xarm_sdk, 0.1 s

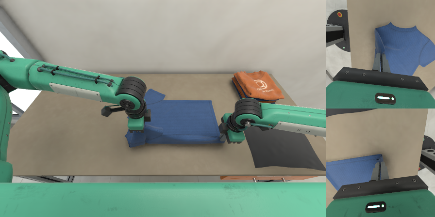R 389 -271 858, 5 0 -100, -100 0 -5, 4. L 394 88 939, 4 1 -100, 100 0 4, 4. Base. Head 0 52. Camera 130 -1 1407, 61 0 -79, 0 -100 0
right.set_servo_cartesian([388.9, -271.0, 858.1, -177.3, 0.2, -90.2])
right.set_gripper_position(33)
left.set_servo_cartesian([393.6, 87.6, 939.2, 177.6, -0.6, 90.1])
left.set_gripper_position(31)
base.move(0.0, 0.0, 0.0)
head.move(-0.1, 51.9)

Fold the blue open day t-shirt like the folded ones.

right.set_servo_cartesian([392.3, -271.2, 853.5, -179.1, 0.3, -90.1])
right.set_gripper_position(50)
left.set_servo_cartesian([420.2, 87.9, 931.5, 179.4, -0.6, 90.1])
left.set_gripper_position(45)
base.move(0.0, -0.1, 0.0)
